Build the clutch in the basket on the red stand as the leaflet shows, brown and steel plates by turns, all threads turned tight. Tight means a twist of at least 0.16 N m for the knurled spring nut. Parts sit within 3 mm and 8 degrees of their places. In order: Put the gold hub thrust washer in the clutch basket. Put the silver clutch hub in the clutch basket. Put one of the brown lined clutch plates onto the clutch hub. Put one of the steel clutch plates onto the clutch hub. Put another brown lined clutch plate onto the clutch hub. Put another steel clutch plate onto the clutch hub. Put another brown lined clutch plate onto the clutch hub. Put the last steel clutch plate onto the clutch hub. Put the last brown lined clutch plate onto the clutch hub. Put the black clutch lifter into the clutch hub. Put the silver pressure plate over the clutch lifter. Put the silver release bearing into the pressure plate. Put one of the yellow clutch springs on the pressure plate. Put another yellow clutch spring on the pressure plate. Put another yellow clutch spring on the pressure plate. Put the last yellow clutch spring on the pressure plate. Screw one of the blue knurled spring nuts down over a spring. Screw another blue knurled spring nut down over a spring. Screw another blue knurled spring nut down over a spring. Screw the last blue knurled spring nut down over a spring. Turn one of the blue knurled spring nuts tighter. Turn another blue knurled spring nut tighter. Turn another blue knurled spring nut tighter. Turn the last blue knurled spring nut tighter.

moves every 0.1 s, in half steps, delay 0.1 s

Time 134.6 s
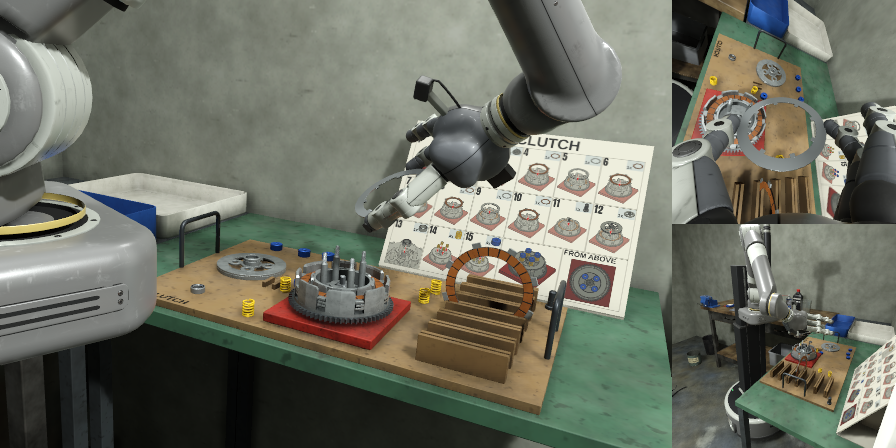C515 R524540457444556561548462579114t500428676i530606670m500565678r470609669e496434383

R437580475477518562500e562564508
R456562481483510543500e546552509
R472538488490504526500
R487518494494502513500
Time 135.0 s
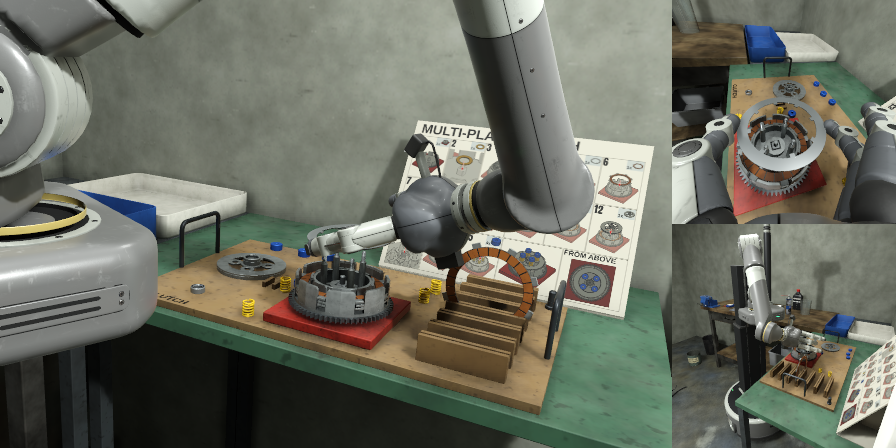C515 R512555452432539562566497575114t500428676i530606670m500565678r470609669e509446384

hold
hold
hold
hold
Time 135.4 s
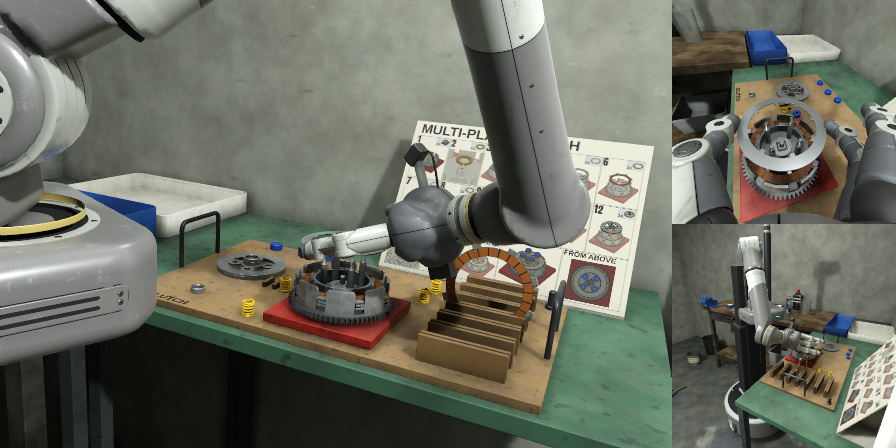C515 R511557452431537562567501574114t500428676i530606670m500565678r470609669e511449385

R500508500502498500500
R500520500502496500500
R502532500
R502538502
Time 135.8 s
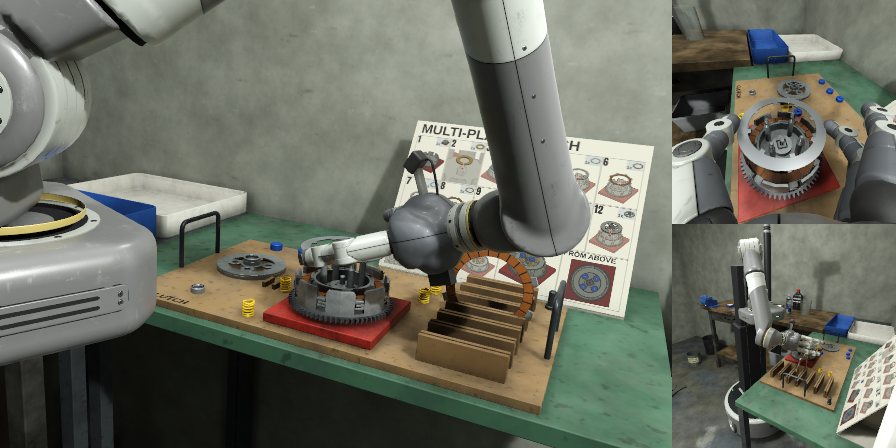C515 R511560452430537561565500576114t500428676i530606670m500565678r470609669e512451385

R500534500
R500522500
R500510500
hold
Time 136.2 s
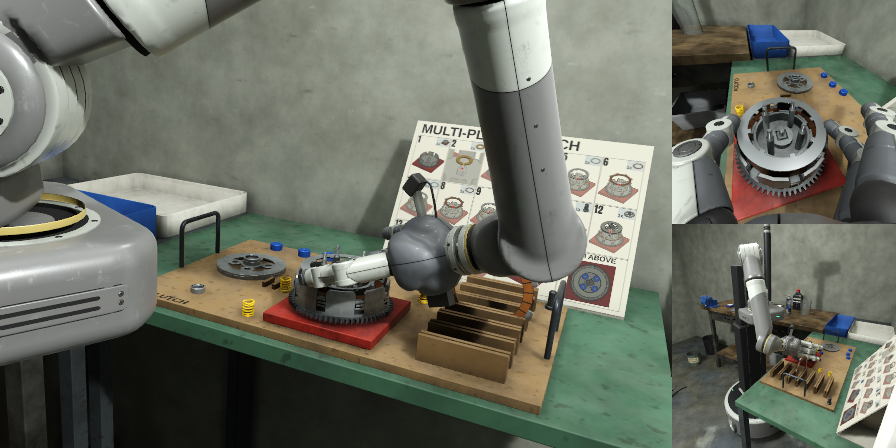C515 R512566452430537561565500576114t500428676i530606670m500565678r470609669e516456386

hold
R500498500t500503501m500495501r500499500
Rt500501500m500498500r500499500
Rt500499500m500501500r500501500
Rt500498500m500502500
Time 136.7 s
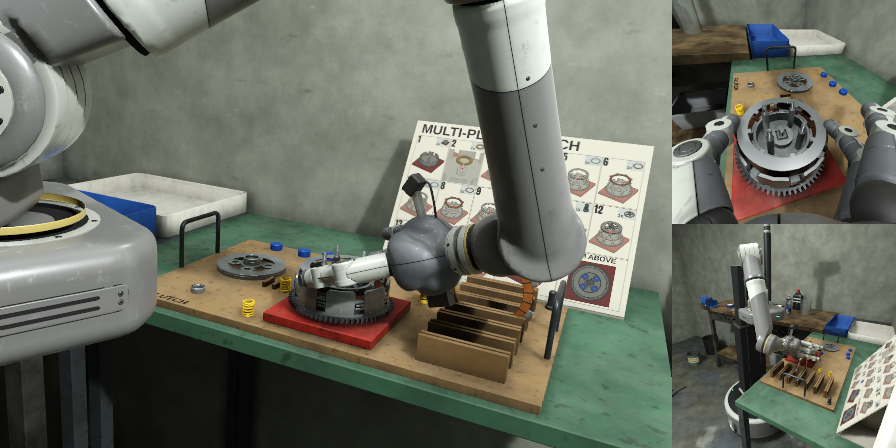C515 R512566452430537561565500576115t500428676i530606670m500566678r470608670e516456386

Rt500497500m500503500
R500496500t500495500i500501499m500505500r500499500
R500484500t500489500i500510494m500514500r500505496
R502468500496500501500i500513491m500513500r500511492
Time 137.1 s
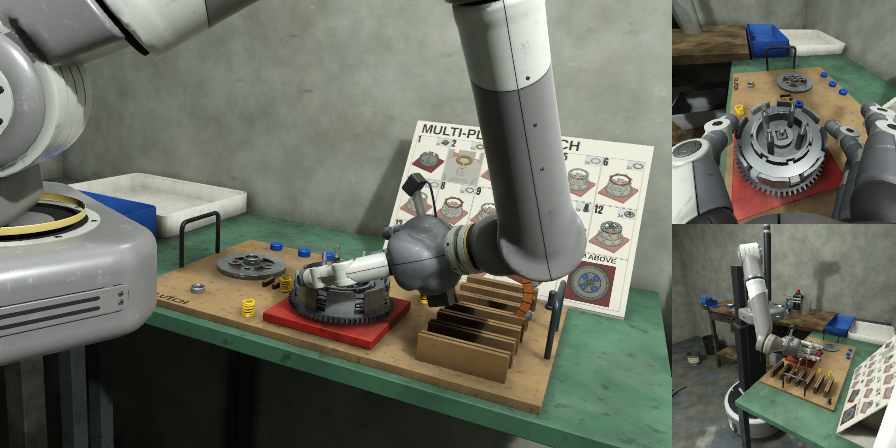C515 R512566452430537561565500576121t500425676i530606670m500569678r470609669e515456386

R512440500482502499500t500494500i500513491m500510500r500512491
R522414501467504497500i500510492
R533400503448510494500
R543398503434514490500i500504496r500505496
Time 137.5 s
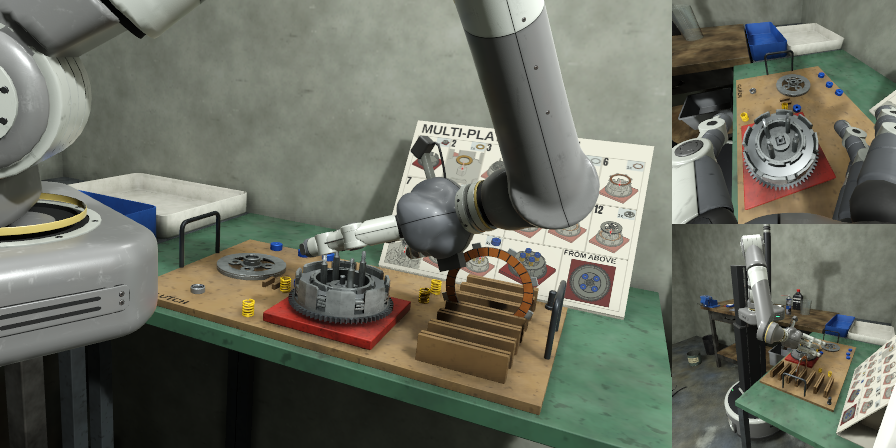C515 R514553452431546557567509574143t500416676i530620661m500582678r470616665e506444388

R550410506427518487500r500505496
R552432506425524484500i500502499r500505496
R554454506424530478500r500505495
R556476505425534471500r500505496
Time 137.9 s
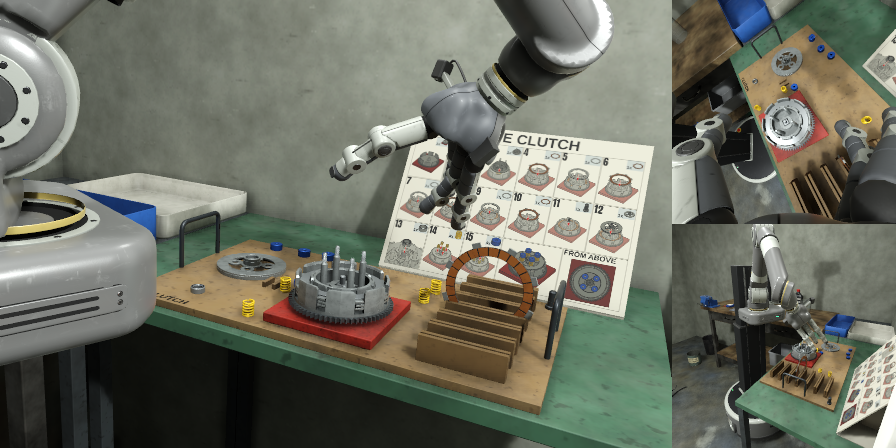C515 R526534452447579529581538544144t500416676i530625657m500582678r470621661e484429399

R556496505428538465500
R556510505431540460500
R556526505436542453500r500504496
R554550506443542448500
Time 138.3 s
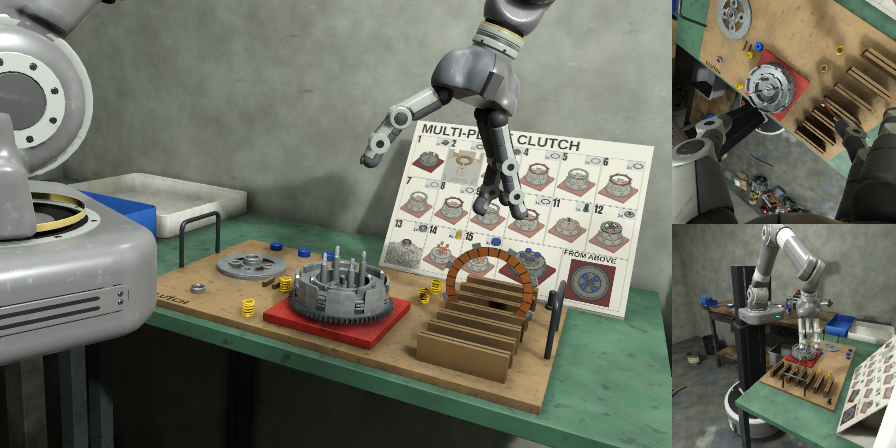C515 R537533452470595498595530503144t500416676i530625657m500582678r470622659e479430409

R552570506449540445500
R549582504454536442500r500504496
R545584505461532445500
R533566503473522458500
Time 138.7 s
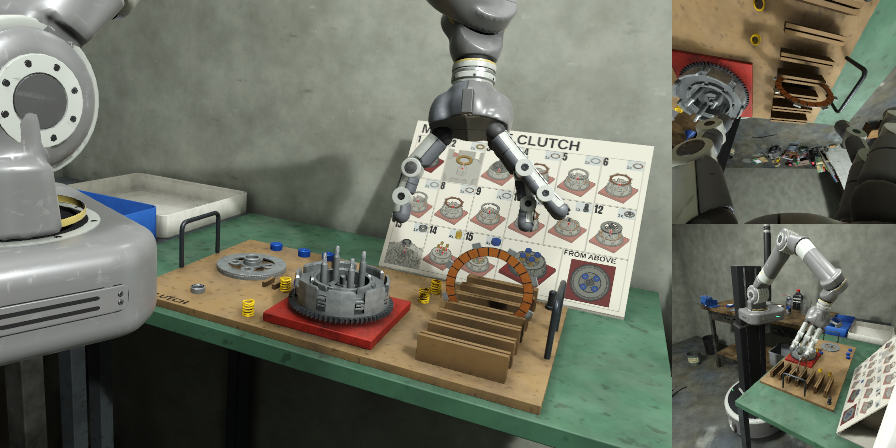C515 R550546452502594465594486468144t500416676i530625657m500582678r470622660e474438428

R520542501485512472500
R510520498494504485500
hold
hold
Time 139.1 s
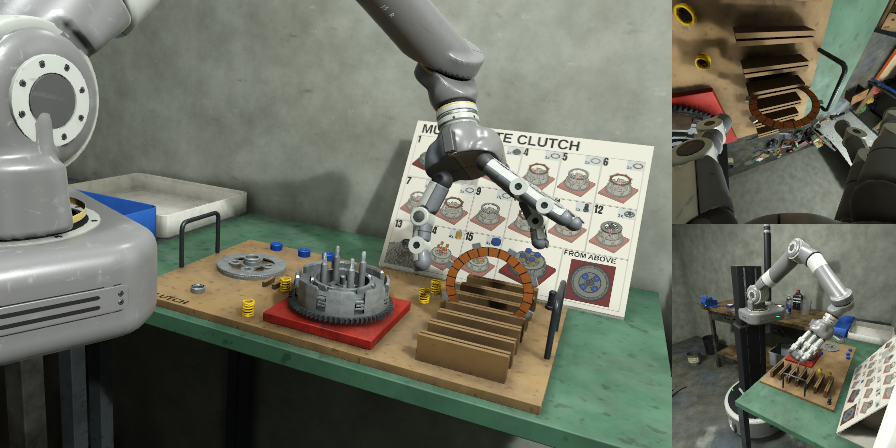C515 R555556452517586451583461461143t500416676i530625657m500582678r470622660e472447439

hold
hold
hold
R500502498
R503508495500500502500
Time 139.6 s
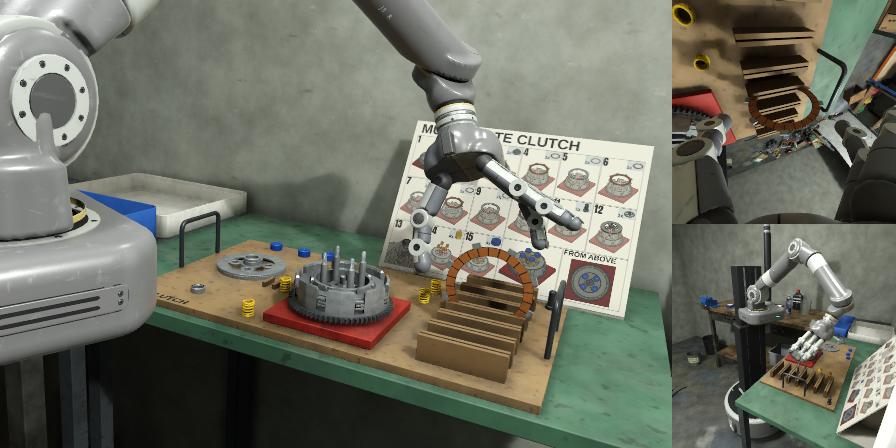C515 R555556452517586451584461461144t500416676i530625657m500582678r470622660e472447439

R507516493
R513530492498502502500
R515540492
R515540494
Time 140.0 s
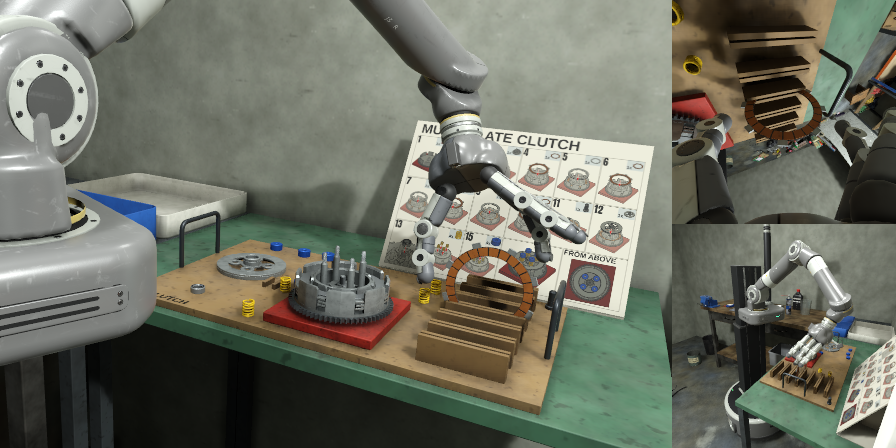C515 R557562451515585450584462461143t500416676i530625657m500582678r470622660e475451441

R511530494
R507520495
R506514497
R504508499
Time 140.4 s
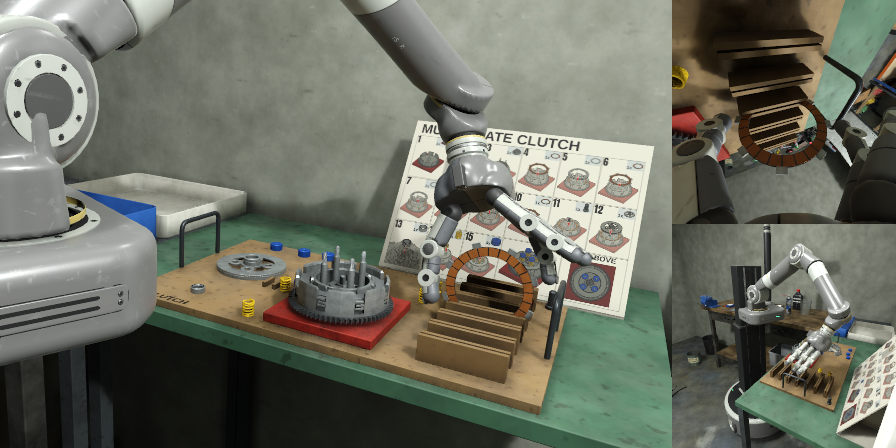C515 R559567450515585450584462461143t500416676i530625657m500582678r470622660e477454442

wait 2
Rt500504500m500496500r500503497
Rt500505500m500490500
Rm500495500
Rt500503500m500496500
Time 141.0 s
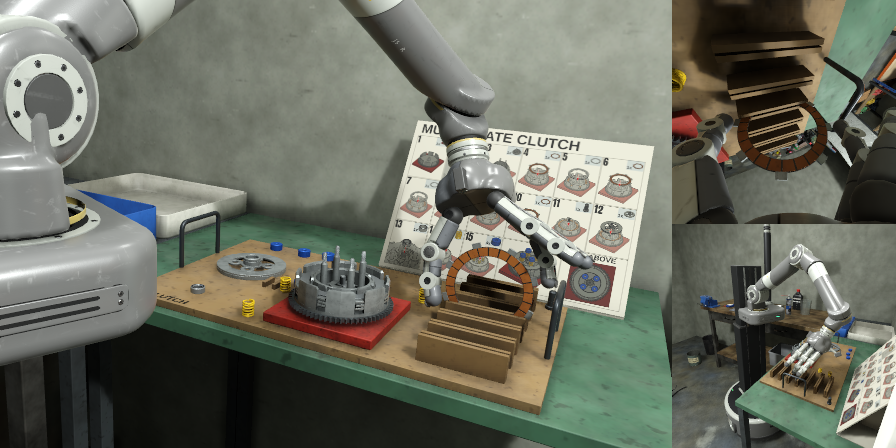C515 R560568450516585451584462461133t500419676i530625657m500576678r470621660e478454442

Rt500502500m500497500
Rt500502500
Rt500500501i500499501m500497501r500503497
Rt500502501i500495504m500494501r500499500
R500498498i500493506r500497502
R500488498t500505501i500493506m500493501r500497502
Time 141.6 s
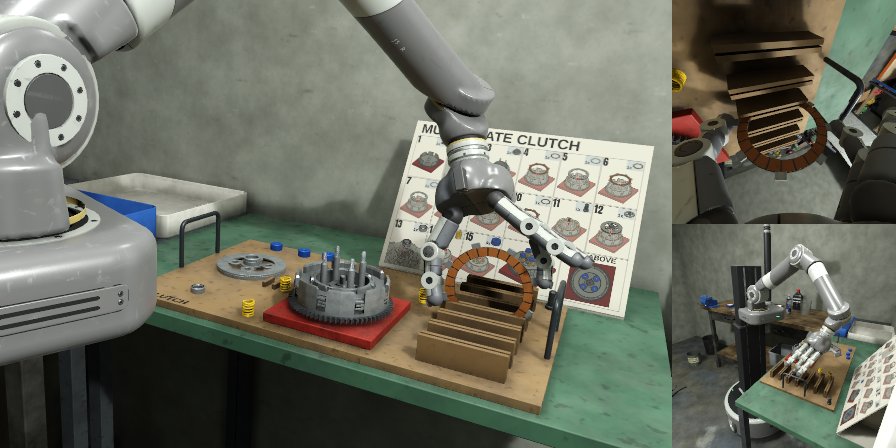C515 R560568450516585451584462461131t500420676i530624658m500574678r470619662e478454442

R500474500i500492506r500499501
R498460500t500506501i500493506r500501499
R498452500500498502500
R494448501502494510500t500504501i500495503r500501499
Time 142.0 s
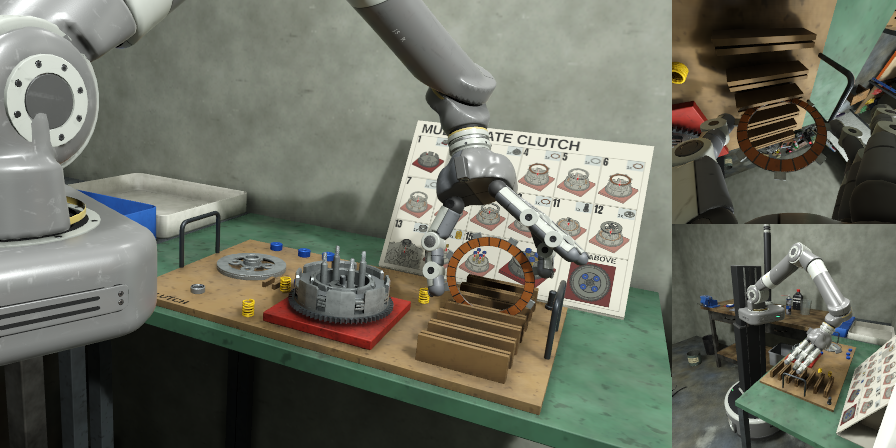C515 R559563450516586451584462461129t500421676i530614666m500573678r470613667e476452441

R486444500505488521500i500499501m500493501r500498502
R472438500512480539500r500496503
R462434500521470553500i500498501r500497502
R453452499528462562500i500501499r500499500
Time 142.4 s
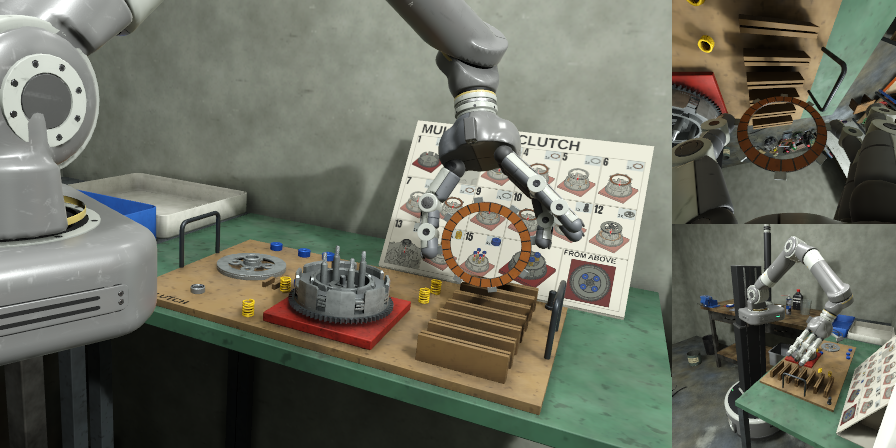C515 R556550450506590456592478468129t500421676i530612667m500573678r470612667e477444433

R449476500535458565500
R445492501543454564500i500499500r500498501
R443500501550454563500r500495503
R443502499558456558500
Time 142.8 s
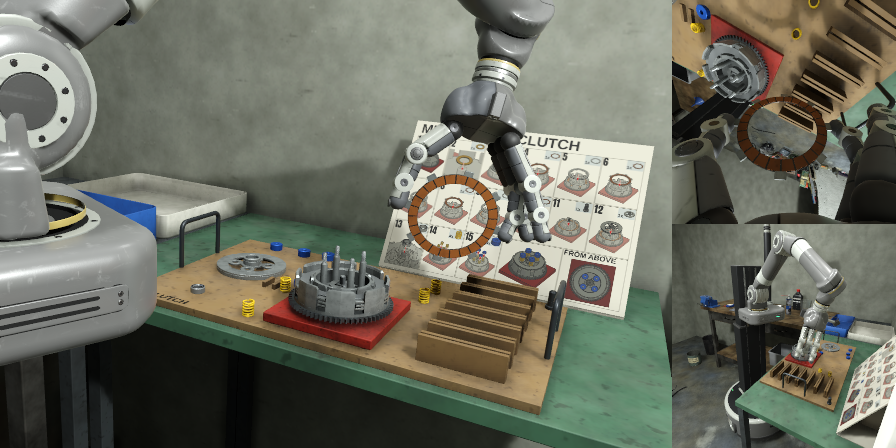C515 R542543451469593479594533507129t500421676i530611668m500573678r470610668e487439417

R443504501563458553500i500496502
R441504499568462548500
R443504499574464543500
R443510499577468538500
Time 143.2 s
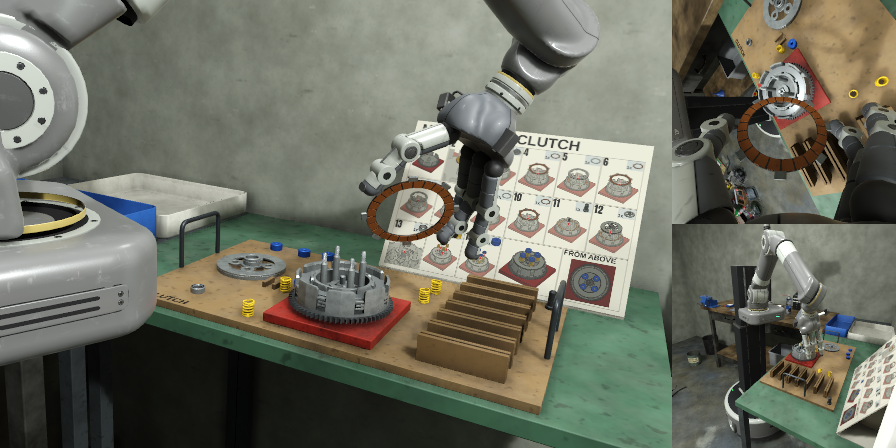C515 R529543451438579506568549555129t500421676i530606670m500573678r470606671e498441404

R441520501580474534500
R443540501579480528500
R449560500572486523500
R462558500555492516500
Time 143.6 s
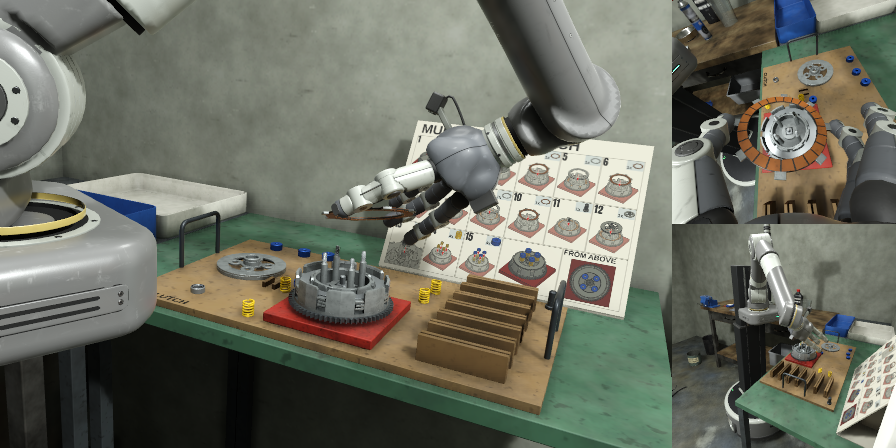C515 R517547452421555528547523585129t500421676i530606670m500573678r470606671e507446394

R476544500534498509500
R486524500517500505500
hold
hold
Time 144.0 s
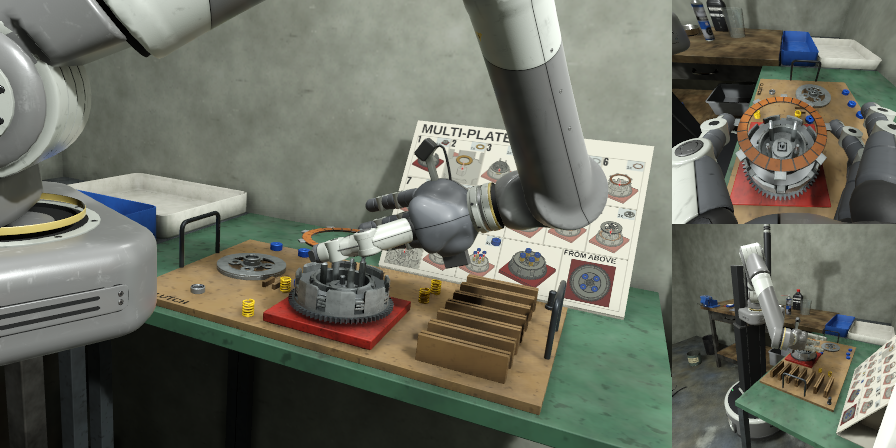C515 R511556452416537539542500591129t500421676i530606670m500573678r470606671e516457387

hold
hold
R502512500500500498500
R502524500499500496500
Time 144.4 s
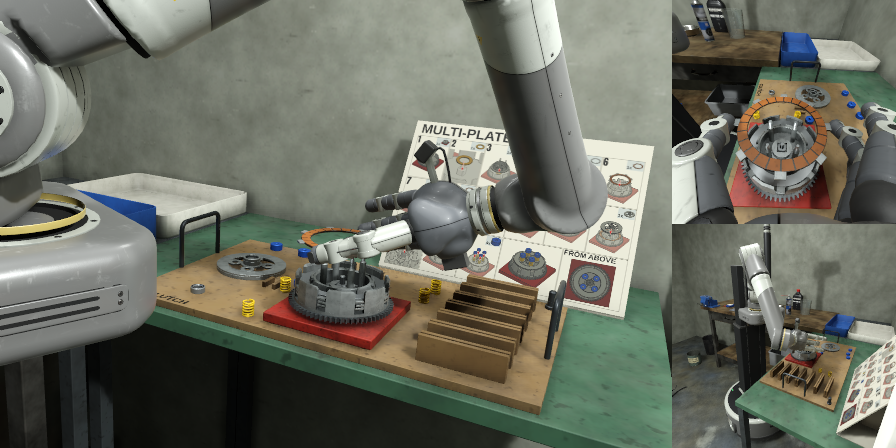C515 R511556452416537539542500591129t500421676i530606670m500573678r470606671e516457387

R502540500e510520515
R500550500
R500546500
R502534500
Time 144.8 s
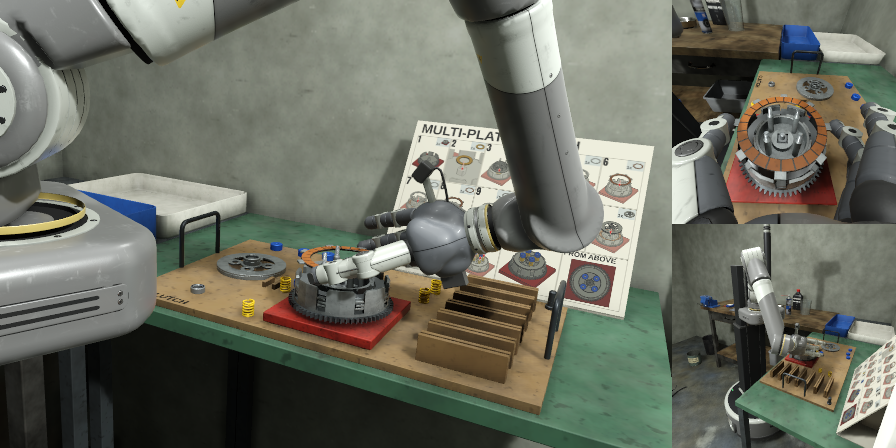C515 R512564452416539539542500591129t500421676i530606670m500573678r470606671e519462390

R500526500
R498520500
R500510500
hold
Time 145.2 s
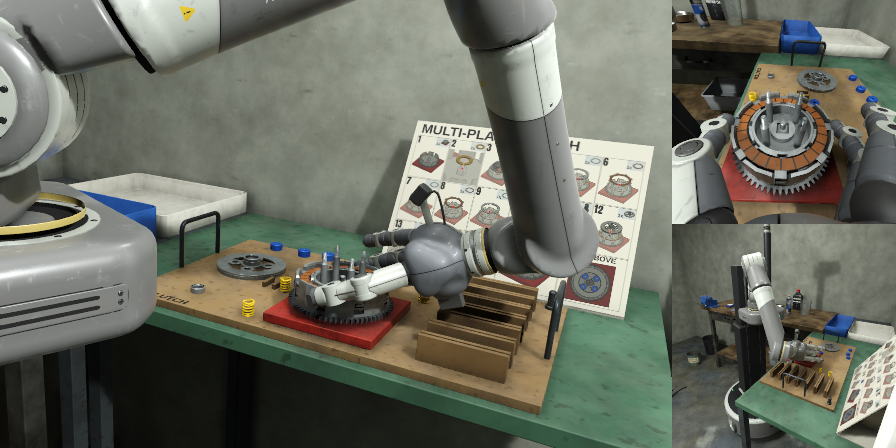C515 R512571453416538539542500591129t500421676i530606670m500573678r470606671e521466390

hold
Rm500495501
R500498500t500501500m500498500
Rt500499500m500501500
Rt500498500m500502500
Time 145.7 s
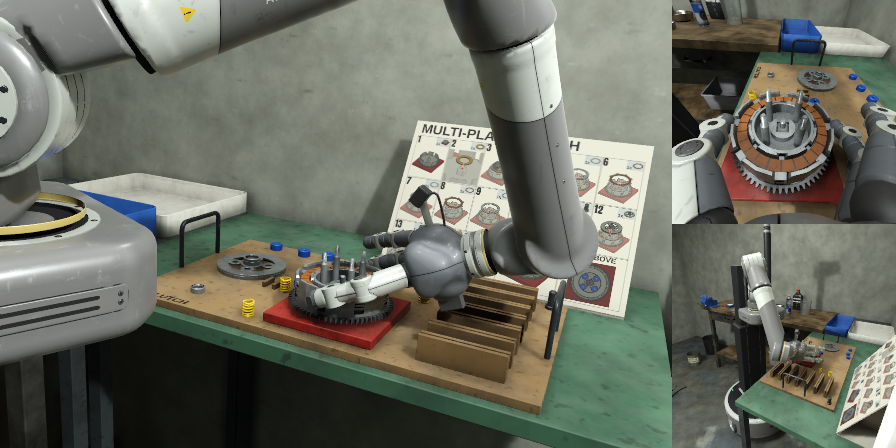C515 R512571453416539539542500591130t500421676i530606670m500574678r470606671e521466390

Rt500496500m500503500
R500498500t500495500m500504500
R500492500t500497500i500509494m500506500r500509494
R500482500i500513492r500514491
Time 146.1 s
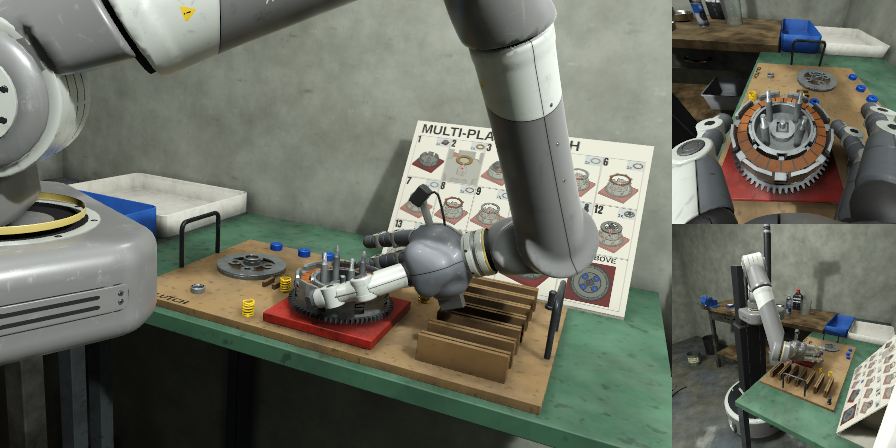C515 R512570453416539539542500591140t500416676i530607670m500579678r470607670e521465390

R500468500i500513491r500515489
R498458500i500510492m500501500r500511492
R500454500i500505495r500506495
R500456500i500505496r500504497
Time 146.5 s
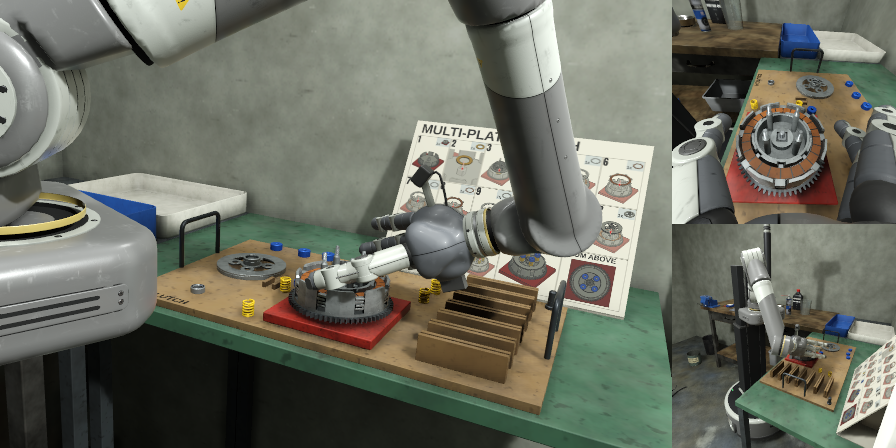C515 R512563453417539539542500591143t500415676i530617663m500582678r470622660e518461389

R500468500
R500482500i500505496
Ri500504496
R500498500i500503497r500501499
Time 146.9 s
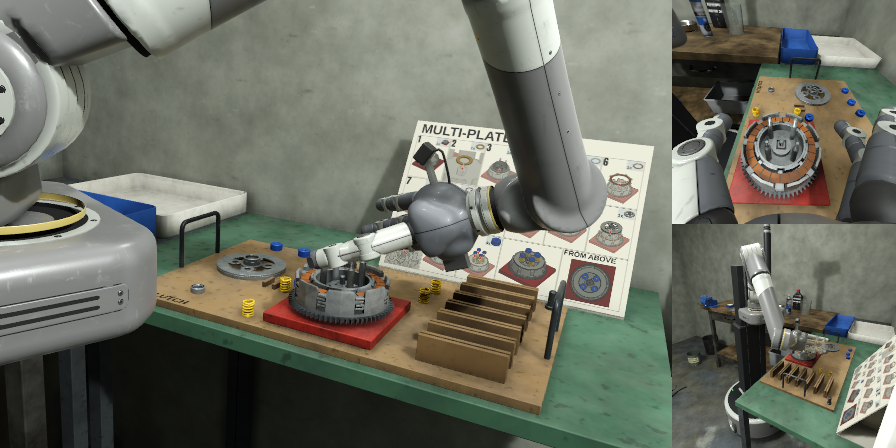C515 R512557452417539539542500591143t500416676i530622660m500582678r470623658e516457388

Ri500503497
Ri500505496r500502498
R500498500t500504500i500503497m500496500r500502498
R506488501496500501500t500512500m500488500
R513476504490502500500i500501499m500488500r500502498
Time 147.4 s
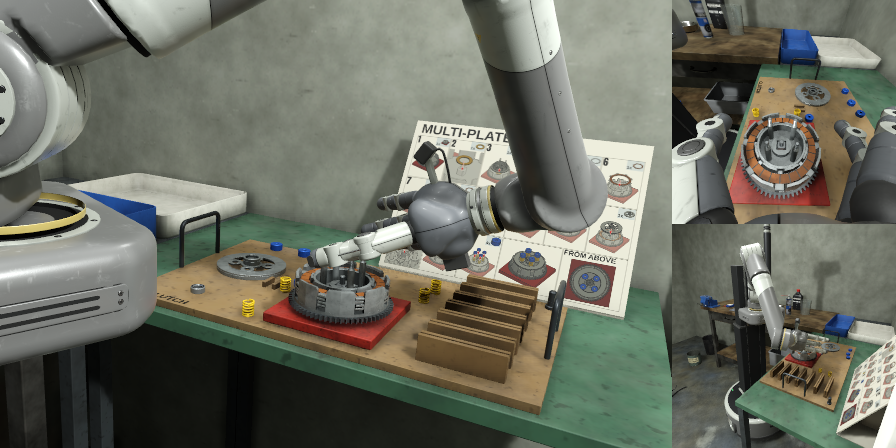C515 R512557452416539539542500591142t500416676i530624658m500581678r470623659e516457388

R526478508481508495500t500509500m500488500
R540486512472512492500t500505499m500488500
R553492516466514491500t500504499m500488500
R559496517462518492500t500506499m500488500
